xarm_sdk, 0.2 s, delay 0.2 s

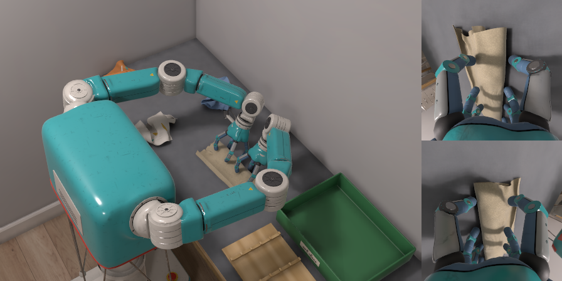R 472 -111 26, -44 0 -90, -64 70 32, 73, tips 0 -43 123, 44 0 123, 0 43 123, -43 0 123. L 467 10 27, -43 -1 -90, 63 71 -31, 75, tips 0 45 123, 44 0 123, 0 -43 123, -44 0 123. Base. Camera -270 -937 1484, 37 53 -76, 83 -55 2
right.set_servo_cartesian([472.4, -110.5, 26.2, 160.5, -17.7, -131.1])
right.set_gripper_position(490)
right.move_thumb(0.0, -42.7, 123.0)
right.move_index(44.0, 0.0, 123.0)
right.move_middle(0.0, 43.4, 123.4)
right.move_ring(-43.5, 0.0, 122.9)
left.set_servo_cartesian([466.9, 9.6, 27.0, -161.0, -17.7, 132.2])
left.set_gripper_position(508)
left.move_thumb(0.0, 45.3, 122.8)
left.move_index(43.7, 0.0, 123.0)
left.move_middle(0.0, -43.4, 122.8)
left.move_ring(-43.7, 0.0, 122.9)
base.move(0.0, 0.0, 0.0)

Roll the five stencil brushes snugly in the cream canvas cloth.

right.set_servo_cartesian([484.9, -110.6, 28.7, 170.5, -8.5, -133.5])
right.set_gripper_position(511)
right.move_thumb(0.0, -44.2, 123.0)
right.move_index(44.0, 0.0, 123.1)
right.move_middle(0.0, 44.2, 123.3)
right.move_ring(-43.6, 0.0, 122.8)
left.set_servo_cartesian([479.4, 9.1, 30.7, -170.5, -8.4, 134.3])
left.set_gripper_position(500)
left.move_thumb(0.0, 44.1, 122.9)
left.move_index(44.5, 0.0, 123.2)
left.move_middle(0.0, -44.3, 122.8)
left.move_ring(-45.0, 0.0, 122.9)
base.move(0.2, 0.0, 0.0)
